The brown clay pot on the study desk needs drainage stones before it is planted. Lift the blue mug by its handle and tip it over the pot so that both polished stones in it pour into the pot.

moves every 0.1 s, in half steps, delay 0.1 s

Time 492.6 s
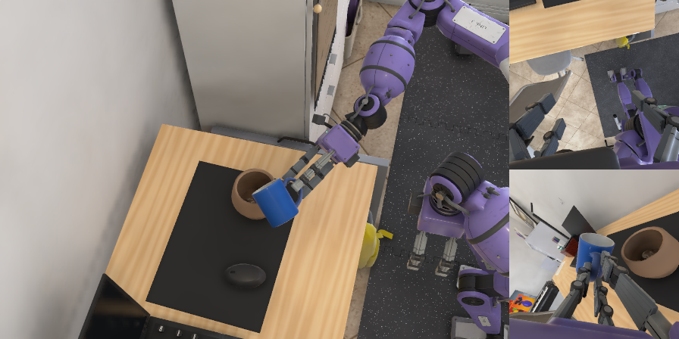C561 R505870447427528437486584553013e589840559 L568817387500600500526500597128e626790338

R519496480528494521500
R520496478528492521500
R523496475528490521500
R525498475526490521500
R529500476526488521500
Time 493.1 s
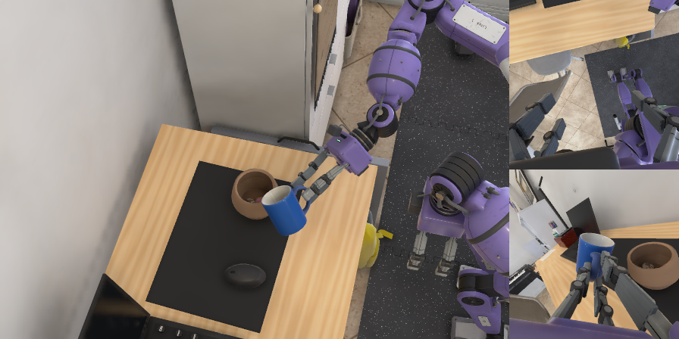C561 R510869441426529440466561572013e586832554 L568817387500600500526500597128e626790338

R529502474526486521500
R532506471523486522500
R535514470523486522500
R535522470523484524500
R535526470523484524500
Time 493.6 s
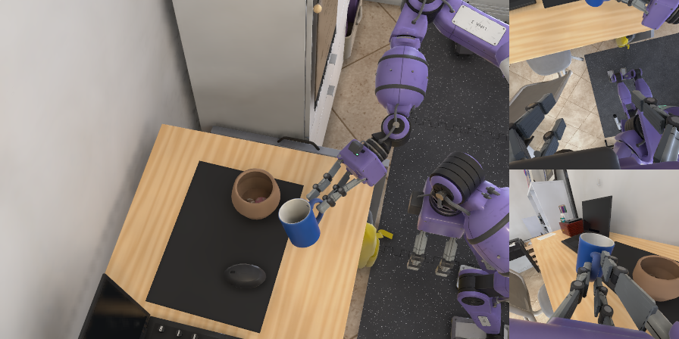C561 R519871433427529438447533578013e584828550 L568817387500600500526500597128e626790338

R535532470521484524500
R532540471519484523500
R532558471513482520500e485542488
R532572471511480515500
R524572479506486510500
